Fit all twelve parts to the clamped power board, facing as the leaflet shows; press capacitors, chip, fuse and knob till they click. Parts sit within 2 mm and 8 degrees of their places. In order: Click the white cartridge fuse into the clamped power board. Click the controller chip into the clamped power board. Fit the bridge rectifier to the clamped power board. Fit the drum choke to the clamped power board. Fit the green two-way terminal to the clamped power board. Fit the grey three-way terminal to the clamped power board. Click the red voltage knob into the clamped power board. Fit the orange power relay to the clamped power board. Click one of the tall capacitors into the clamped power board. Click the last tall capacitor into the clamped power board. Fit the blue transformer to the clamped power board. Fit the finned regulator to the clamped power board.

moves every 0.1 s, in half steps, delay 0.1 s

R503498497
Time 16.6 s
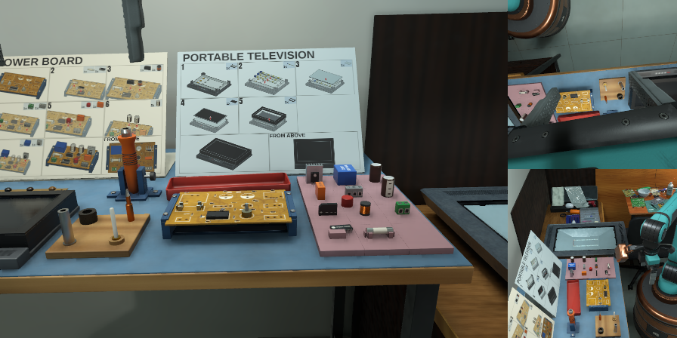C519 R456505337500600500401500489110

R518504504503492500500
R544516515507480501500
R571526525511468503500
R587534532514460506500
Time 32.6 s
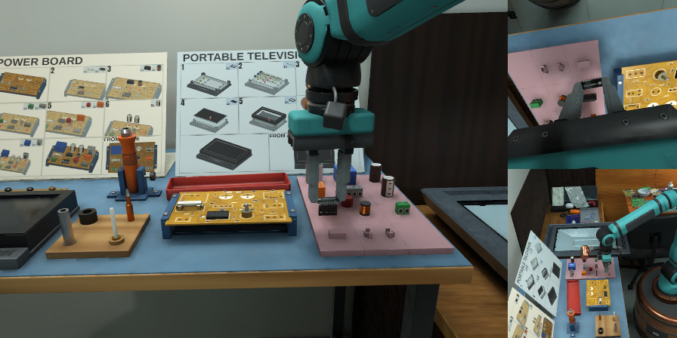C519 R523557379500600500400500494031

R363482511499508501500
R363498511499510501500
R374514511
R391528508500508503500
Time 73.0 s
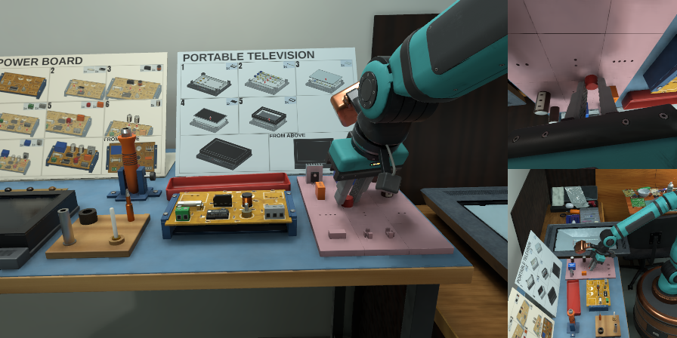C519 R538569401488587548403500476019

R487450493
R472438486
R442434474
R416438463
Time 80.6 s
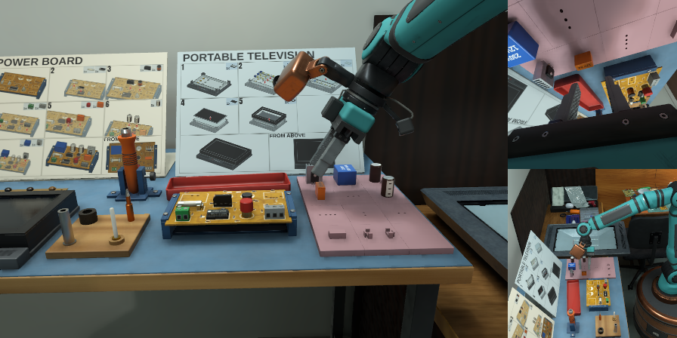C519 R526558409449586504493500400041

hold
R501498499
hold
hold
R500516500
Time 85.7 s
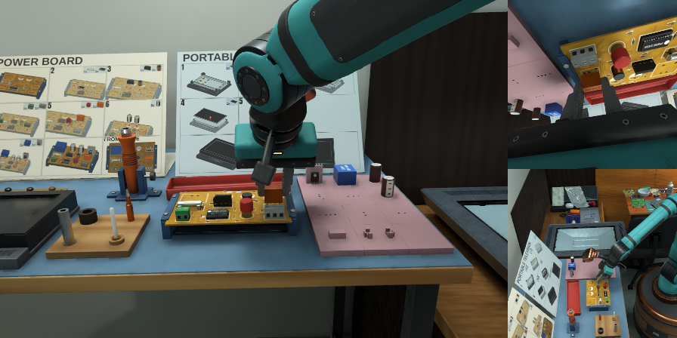C519 R506560392501586550400500502028

R501504496
R501506499
R501506499
hold
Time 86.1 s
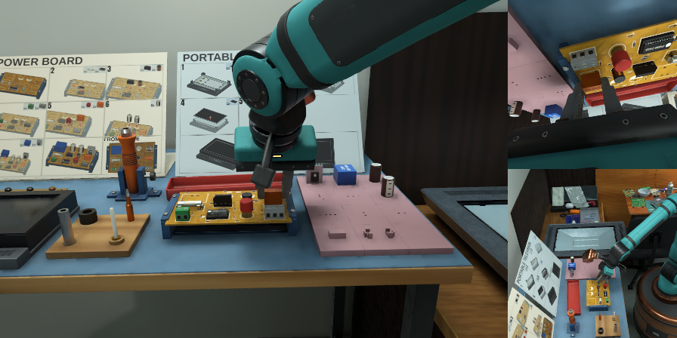C519 R506561391501586550400500502028

hold
R501500499500500500510
R501500499500500500508
hold
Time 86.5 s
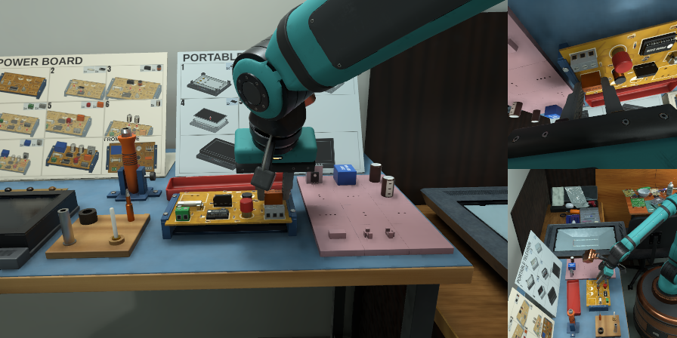C519 R506562391501586550400500502038

hold
R501494499
R501480499
R504462499
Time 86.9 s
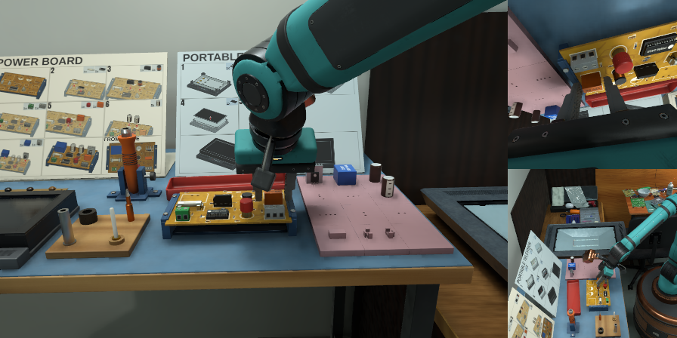C519 R506562392501586550400500502036

R520452505501498501500
R543452514501494501500
R574462525500490500500
R598470535500488500497
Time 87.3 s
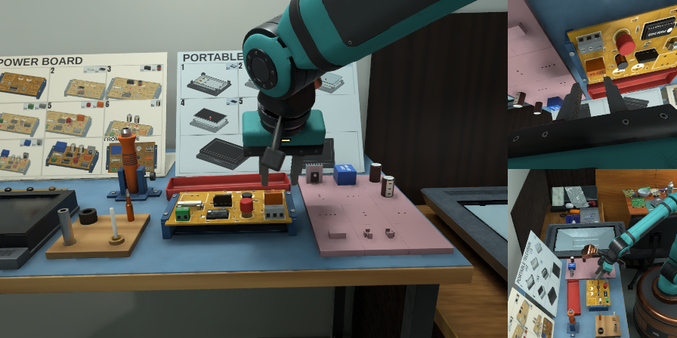C519 R510555393499586551400499500036

R612480540501486499500
R621486543503484500500
R621494543503484500500
R622498544503484500500
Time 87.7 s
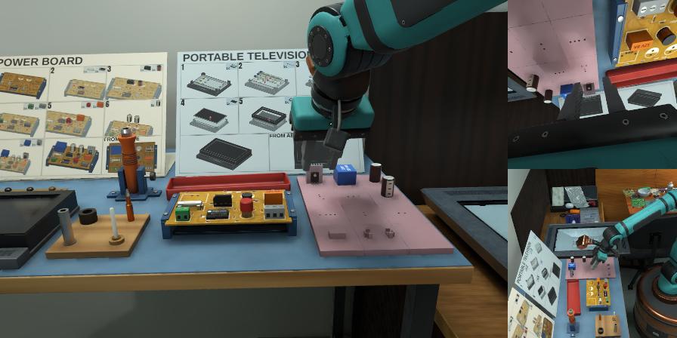C519 R528552400495586551400499491033

R618504543504484499500
R615508540504484499500
R605514536501486499500
R592516532501488499500
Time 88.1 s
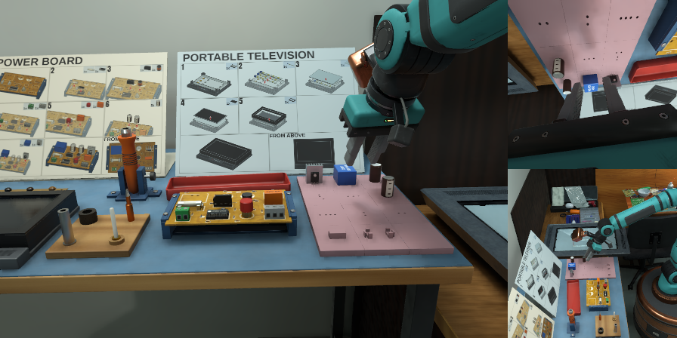C519 R547553407490585551402499482033

R571522525501492499500
R551526517501494499500
R528522508
hold
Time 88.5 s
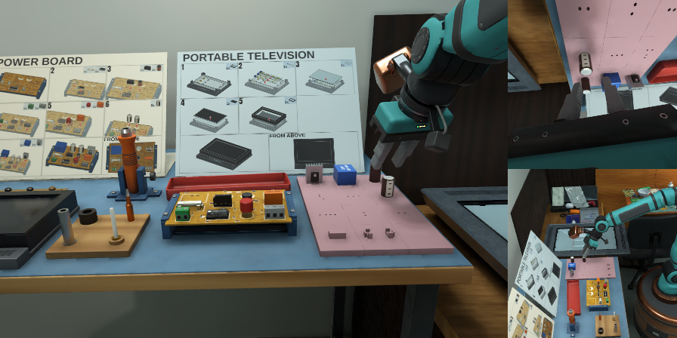C519 R559557411487585551403500476033

hold
R501498499
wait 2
R499516499
R499534499
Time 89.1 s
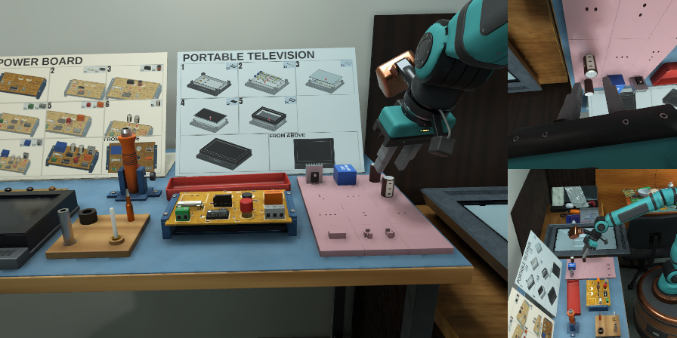C519 R560558411488585551403500476033

R499540499
R500532497
R500520497
R500510497
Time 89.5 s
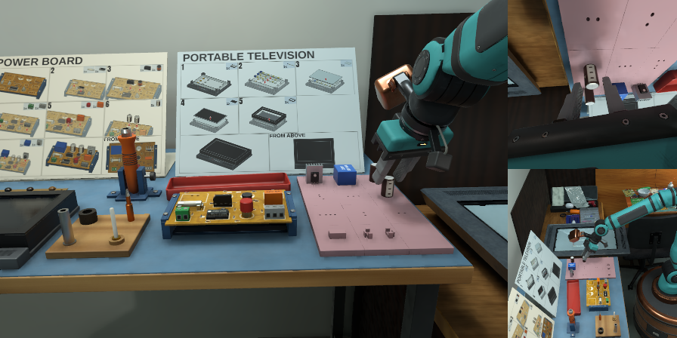C519 R560564411488585551403500476033

hold
hold
R501498499500500500477
R501500499
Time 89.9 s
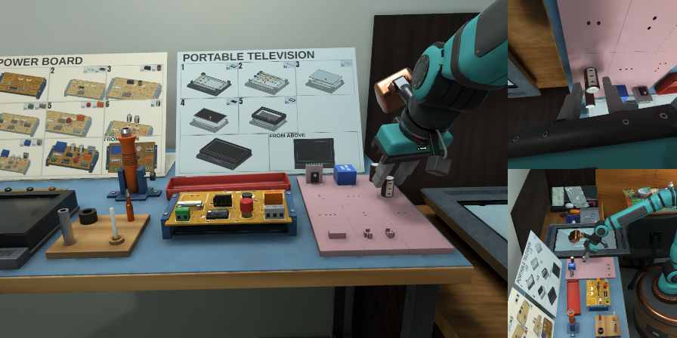C519 R560565411488585551403500476033

hold
hold
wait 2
R499488499
R496474499
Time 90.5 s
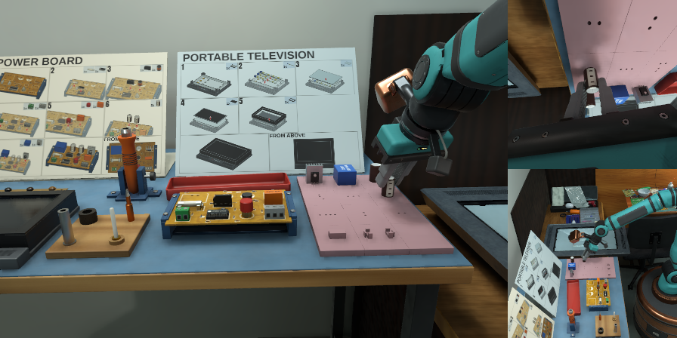C519 R560565411487585551403500476020

R479456496
R455448492
R422450488
R394458485
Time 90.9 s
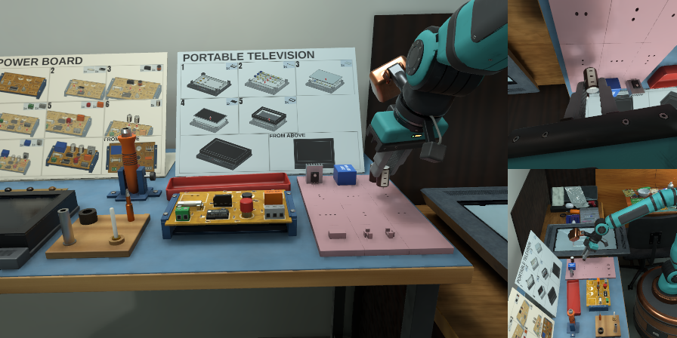C519 R555559411488585551403500476020

R375468484
R367476481
R364482481
R363486480
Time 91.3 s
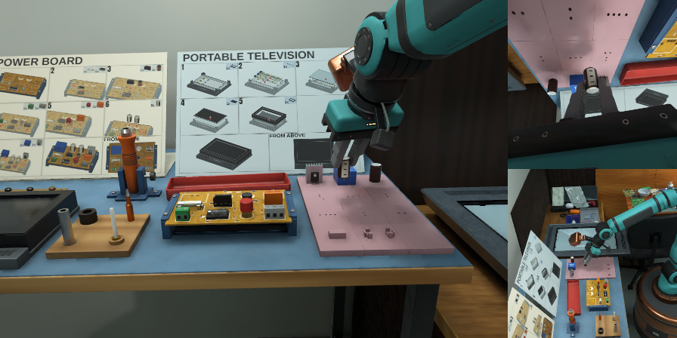C519 R535554408488585551403501477020

R363490480
R363494480
R364498481
R368502483
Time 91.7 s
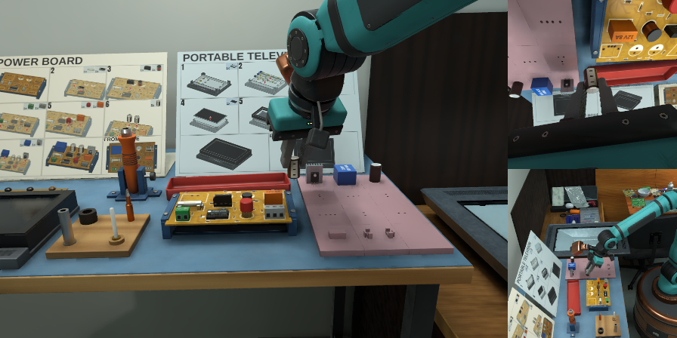C519 R513553406488585551403501477020

R378504484
R392508484
R412514487
R433516491
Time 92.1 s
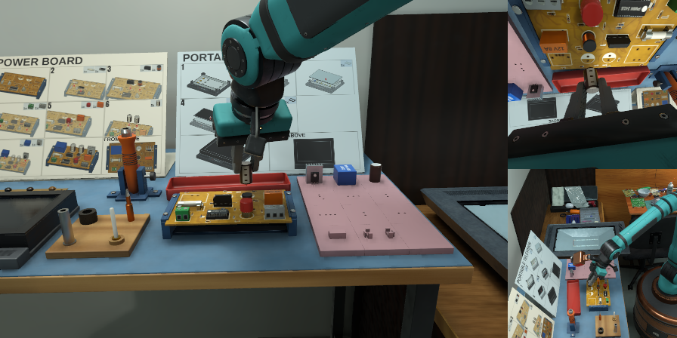C519 R493554403488585551403501476020

R459516493500500503500
R482514496
hold
R501502499
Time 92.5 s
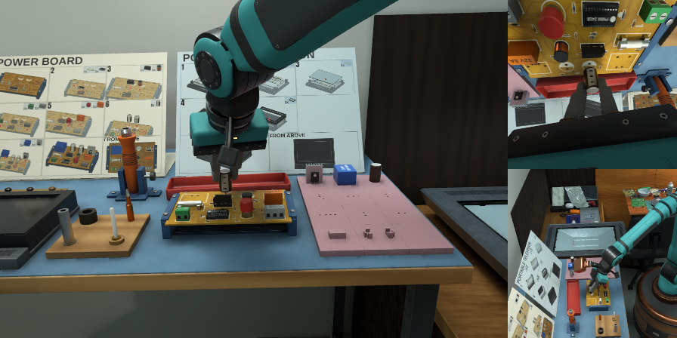C519 R485557403487585551403500476020

hold
hold
R501500499
R503502497
R503504497
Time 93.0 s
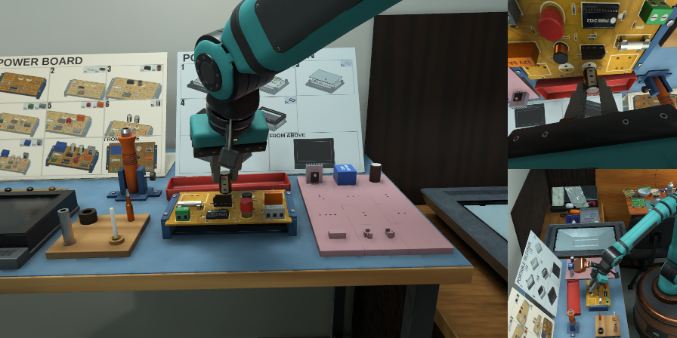C519 R485557403487585551403499476020

R503504497
R501504499
R501506499
R503508500
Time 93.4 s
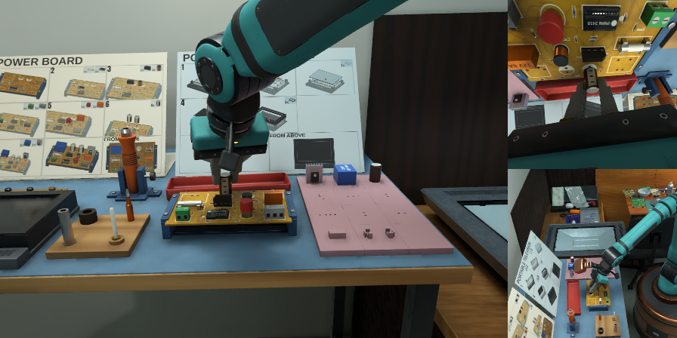C519 R486558403487585551403499476020

R503508500
R503508500
hold
R501506499499502499500
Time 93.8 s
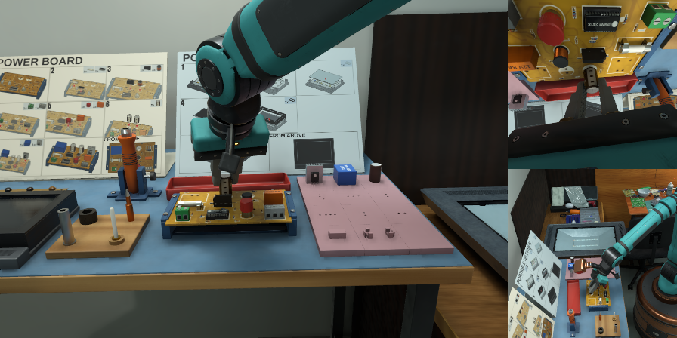C519 R486559403487585551403499476020

hold
hold
hold
R503510500
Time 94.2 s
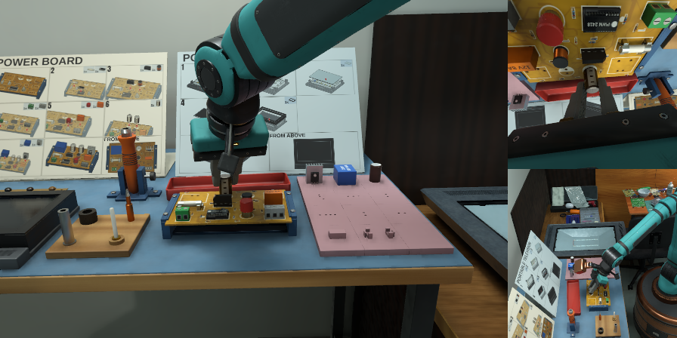C519 R486559403487585551403499477020

R503512500
R501514501
R501516501
hold
hold
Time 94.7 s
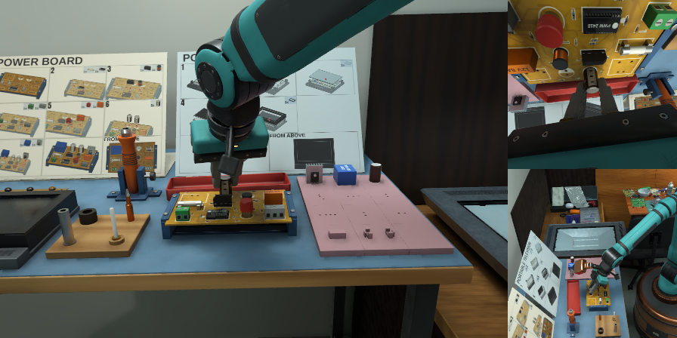C519 R486560403487585551403499477020

R501506499
R501500499
R501496499
R503494497
R503492497
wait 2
R503492497500500500510
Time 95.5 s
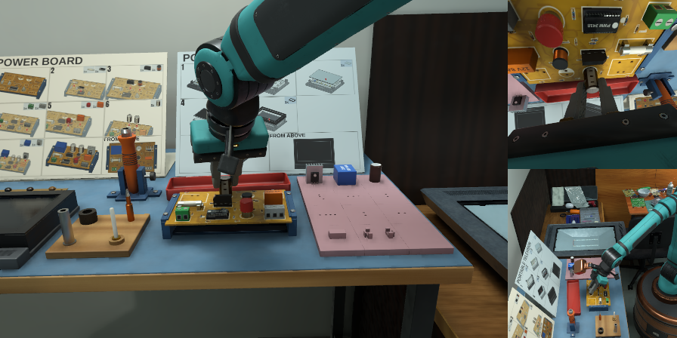C519 R486560403488585551403499477020

R503492497500500500509
hold
hold
R500490500
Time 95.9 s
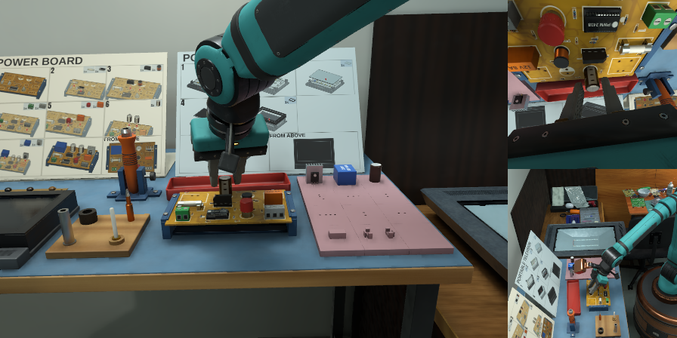C519 R486559403488585551403500477029

R501474499
R516458504501498501500
R541454512501496501500
R574458525500492500500
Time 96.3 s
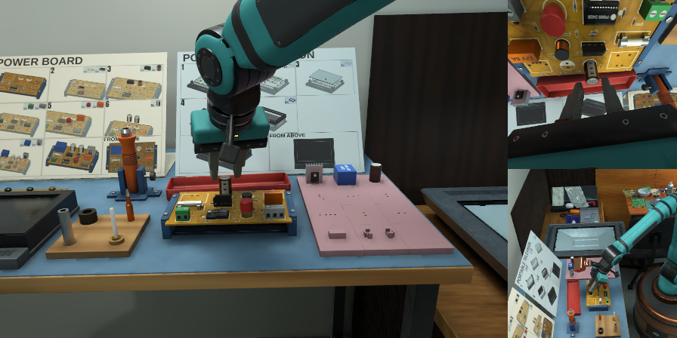C519 R487555403487585551403499476029

R602468536500490500500
R622478544500488500505
R632484548503488500500
R636490550503486500500
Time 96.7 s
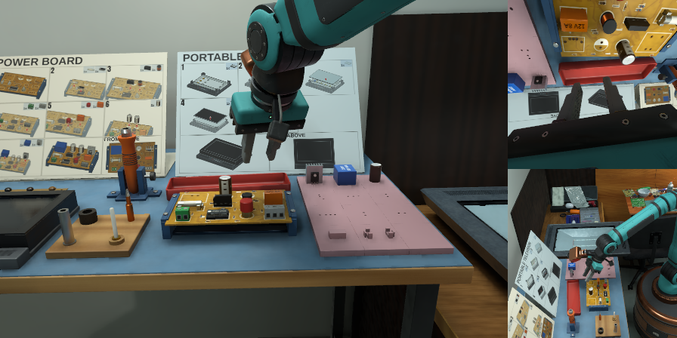C519 R503550409484585550404499471034

R638494548503486500500
R638498548501486499500
R638502548501486499500
R636506550501486499500
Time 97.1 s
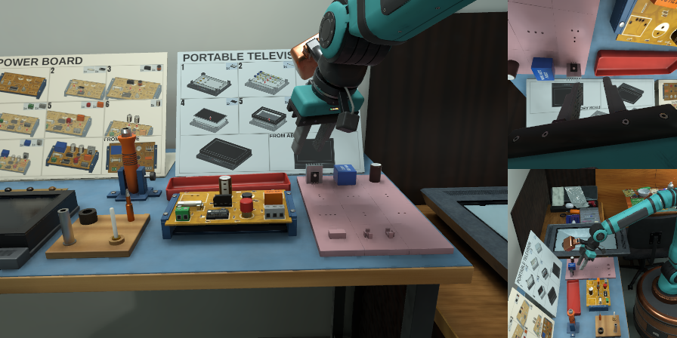C519 R526550417480585549407499463034

R635510548501488499500
R626516546501488499500
R616522541501490499500
R595528535501490499500
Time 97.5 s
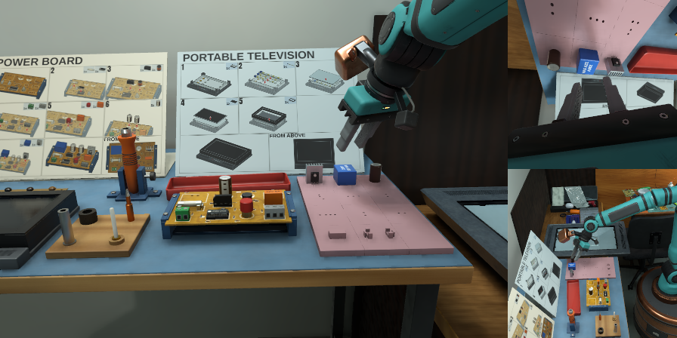C519 R547552425476585547410499456034

R571534525
R545530517501496499500
R524518507
hold
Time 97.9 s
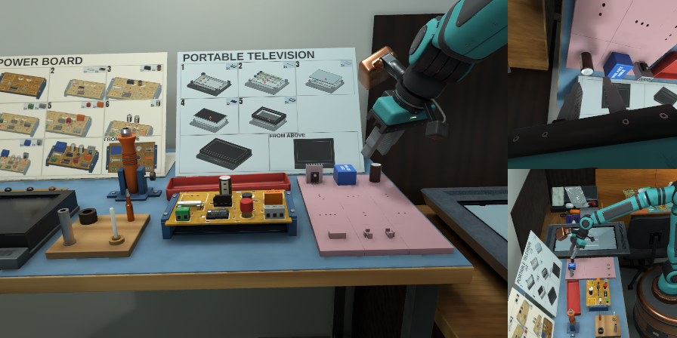C519 R559557430474584547412500452034

R503502497500500500500
R500500497
hold
R499500499
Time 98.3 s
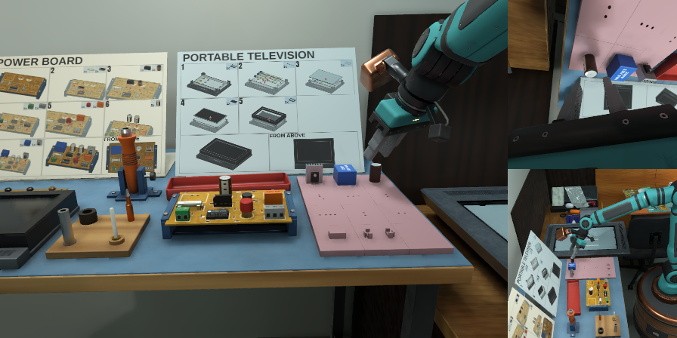C519 R560558430474584547412500452034

R499516499
R499534499
R499540499
R499532499
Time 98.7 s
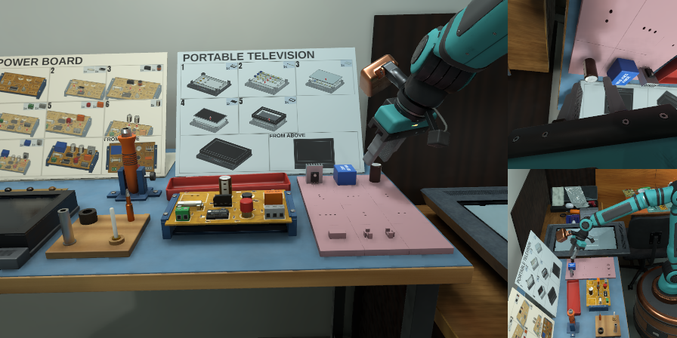C519 R560562430474585547412500452034

R500518497
R500510497
hold
hold
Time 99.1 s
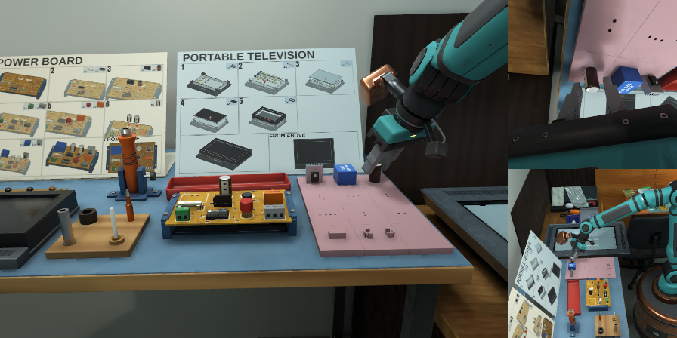C519 R560565430474584547412500452034

hold
R499498499500500500475
hold
hold
hold
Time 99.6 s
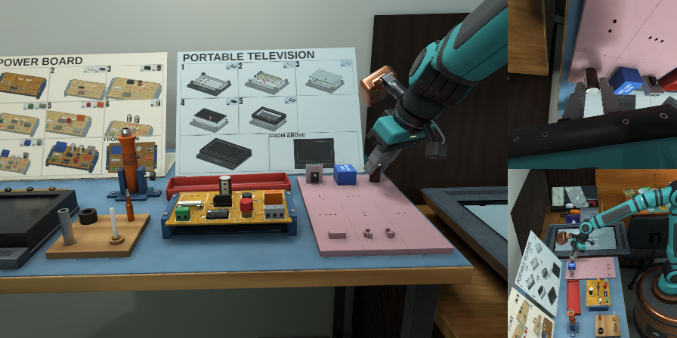C519 R559566430474584547412500452021

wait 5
R499498499
hold
hold
R500486497
R497470497500502500500
R489446492500508500500
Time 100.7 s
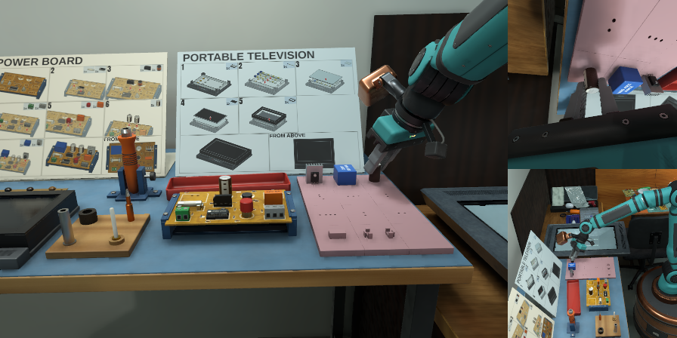C519 R559565430474585547412500452021

R474430486500518500500
R452426478500534500500
R432432469500548500500
R420446464501556499500
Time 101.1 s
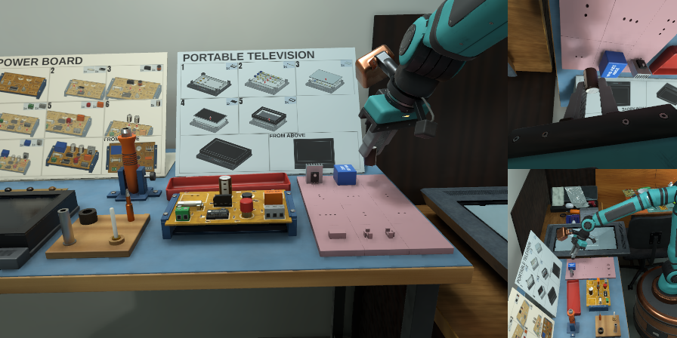C519 R555554428480585549407500463021

R416458460501558499500
R416468460503560500500
R413476460501562501500
R411480457501564501500
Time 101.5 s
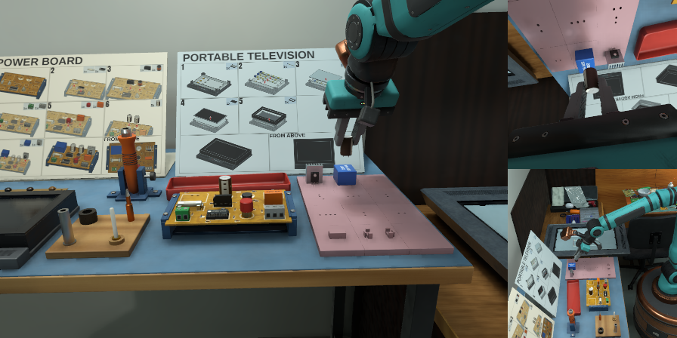C519 R541548421498585553400500496021

R406484456500568500500
R402490454500572500500
R399496454500574500500
R395504453500576500500
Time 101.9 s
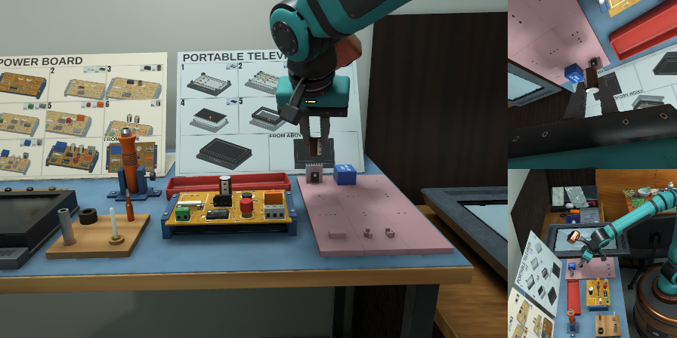C519 R525546414519584550406500535021

R392512450499578501500
R395520450499578501500
R401530453497574500500
R416540460497562500500
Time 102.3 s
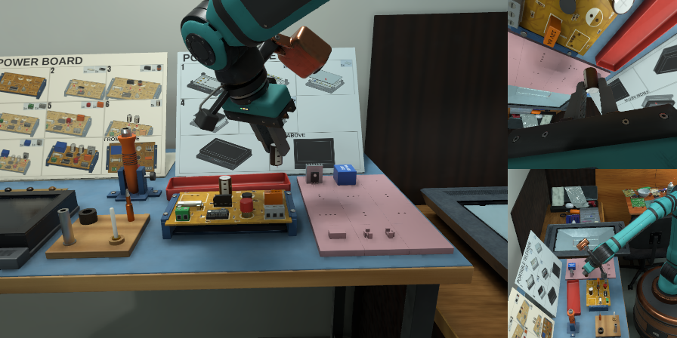C519 R507548407538584538430499571021

R439548468497546500500
R464546479499528501500
R484536487499514501500
R496522496499506501500
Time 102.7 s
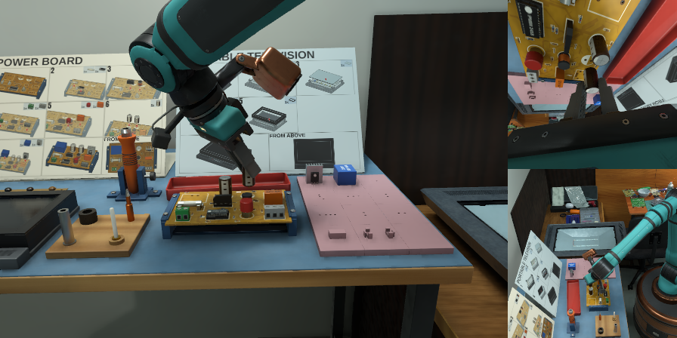C519 R497555402547584527450500587021

hold
hold
hold
R501498499
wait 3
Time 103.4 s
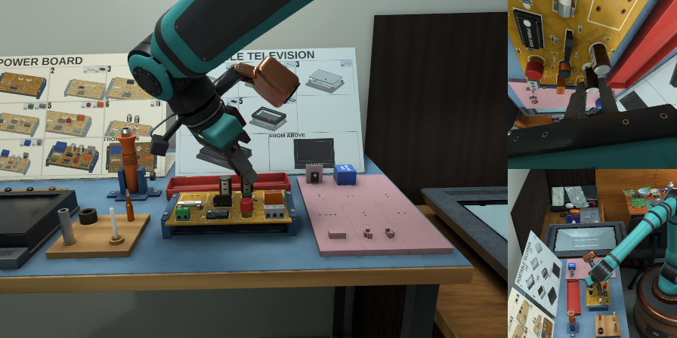C519 R496558402547585526451500587021

hold
R504496499
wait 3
R501500499
R501500499501498499500
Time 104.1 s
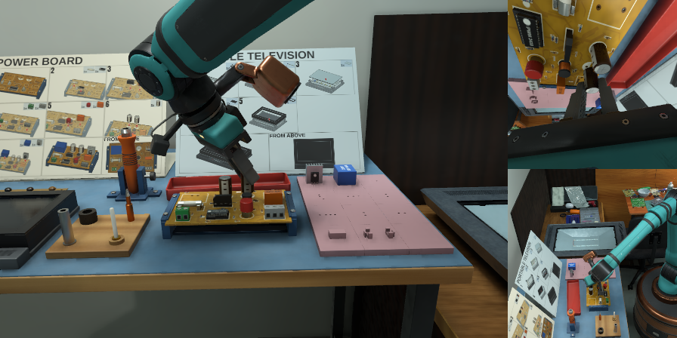C519 R497558402547585526451500587021

R501502499
R501504499
R501504499500500500500
R501508499
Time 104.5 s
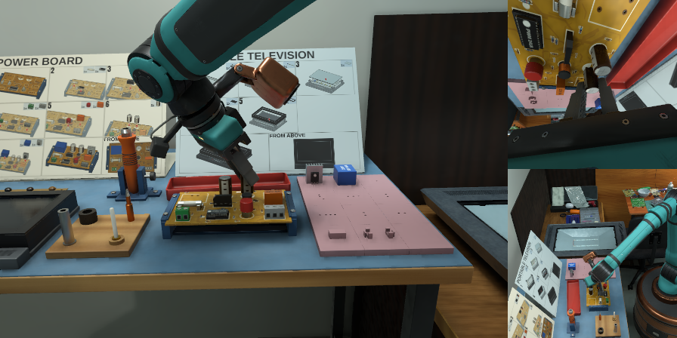C519 R496558402547584527451500587021

R501508499
R501508499
hold
R503508500
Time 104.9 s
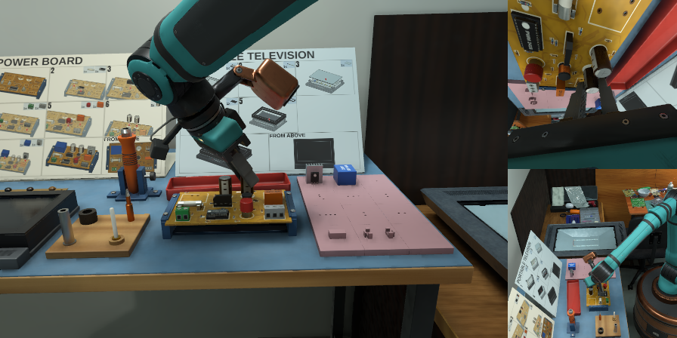C519 R496559402547584527451500587021

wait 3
R504508499
R504512499
R504514499
R504516499
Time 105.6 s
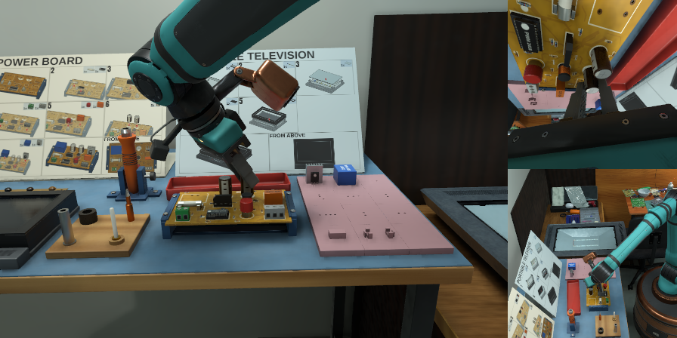C519 R496559402547584527451500587021

hold
hold
R504506499
R503500497
R503496497
R503494497
R503492497
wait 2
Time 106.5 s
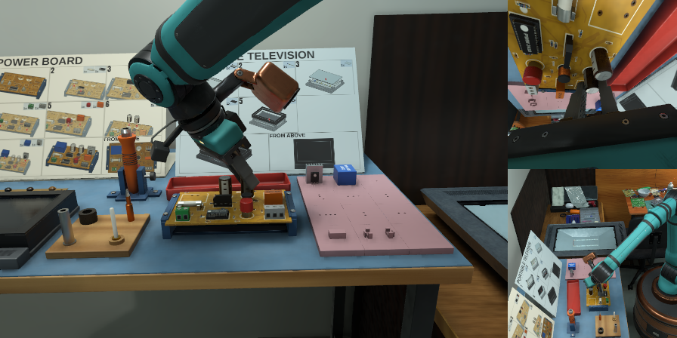C519 R497560402547584527451500587021

R503492497500500500510
R501492499500500500509
hold
hold
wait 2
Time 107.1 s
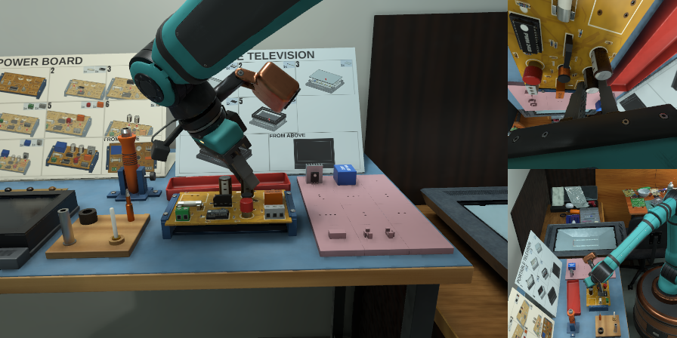C519 R497560402546585526451500587024

hold
hold
R501490499
R503472497
R510460501500490500500
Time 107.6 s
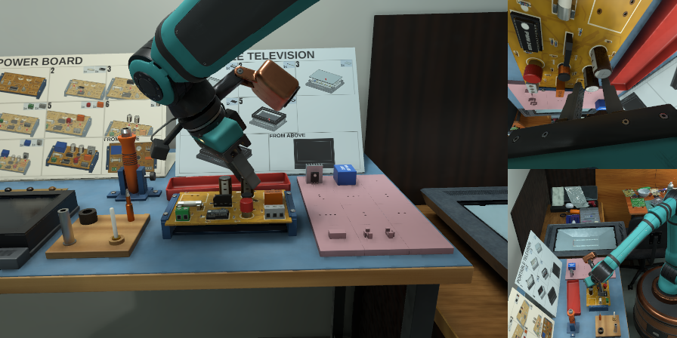C519 R496559402547584526451500587030

R520460508500470500500
R534468517500448500500
R545478525500432500500
R551484528500420500500
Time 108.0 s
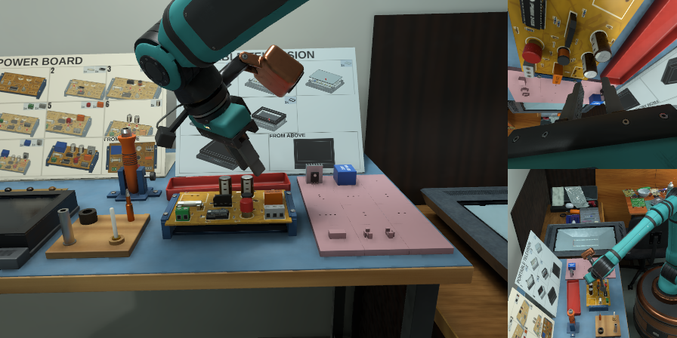C519 R499553403543584532440500580030

R555490529503414500500
R558492529503412500526
R558494529504410501500
R555494529501414501500
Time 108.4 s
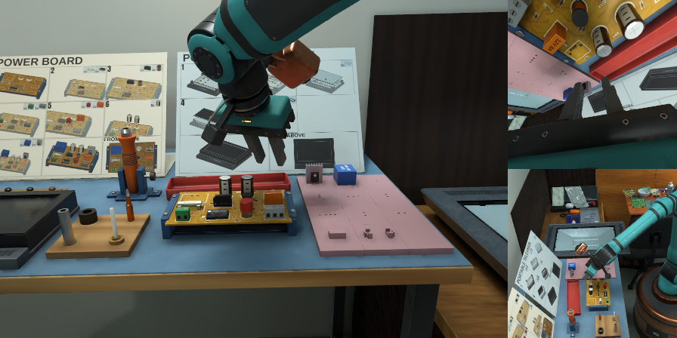C519 R507552408524585548410501544035

R551494528503420503500
R547496526504426501500
R545498525504430501500
R544498524503434500500
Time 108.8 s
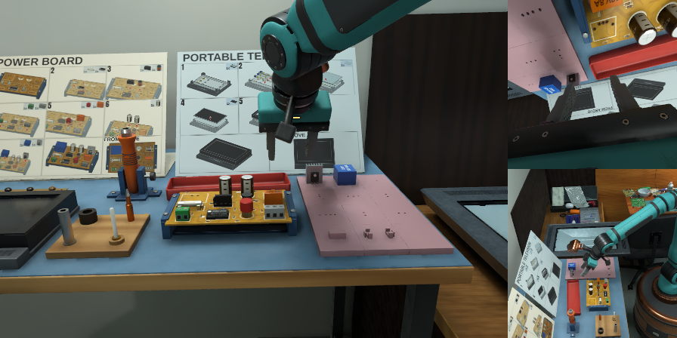C519 R516551413499585553400500497056

R543498522501436501500
R541498524501436501500
R541500524501434501500
R544502524501430501500
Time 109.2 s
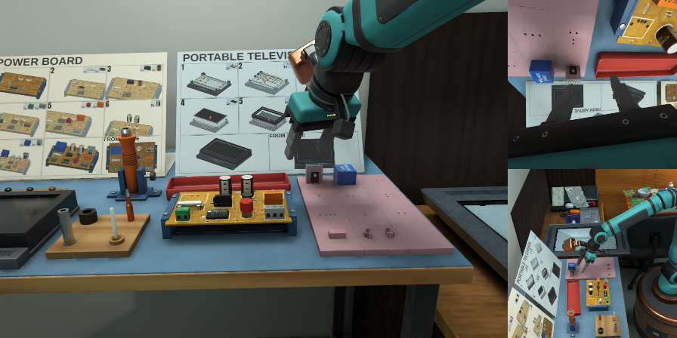C519 R523552417479584549408500461056

R547504526501424501500
R550504529501418501500
R553506529501414501500
R554510531501412501500
